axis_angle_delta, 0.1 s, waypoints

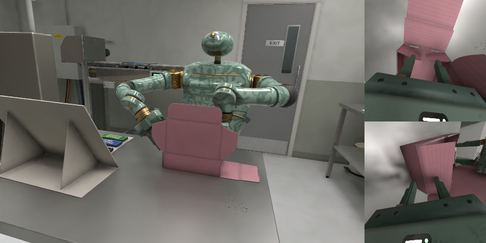R 578 -122 81, 13 70 -70, -7 71 70, 46. L 564 88 71, 1 -1 -100, 100 1 1, 50. Base. Camera 1331 143 400, -93 -24 -28, -27 96 4

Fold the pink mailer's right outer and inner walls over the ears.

right position: 0.4 1.5 -1.3; rotation: -0.78 -0.53 -0.32 9.5; gripper: 4.6
left position: 0.1 0.2 -1.1; rotation: 0.09 0.99 -0.07 0.7; gripper: 5.0
base: 0.0 0.1 0.0
